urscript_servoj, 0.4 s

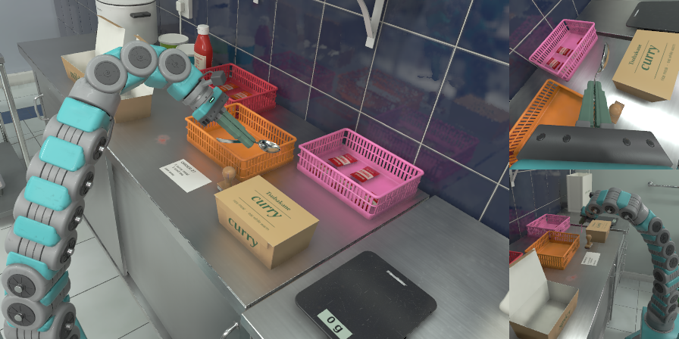R joints -45 4 7 9 110 -35 75, 565 -40 1040, 53 -56 -63, -84 -44 -31, 1. Torso joints 207. Camera 39 -673 1535, 54 62 -57, 79 -61 8
servoj([-0.7849, 0.0648, 0.1224, 0.1597, 1.9232, -0.6179, 1.3030])
rq_move(251)
set_torso([0.207])

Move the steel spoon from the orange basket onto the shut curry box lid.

servoj([-0.7199, 0.0563, 0.1525, 0.1389, 1.8436, -0.6509, 1.2404])
rq_move(255)
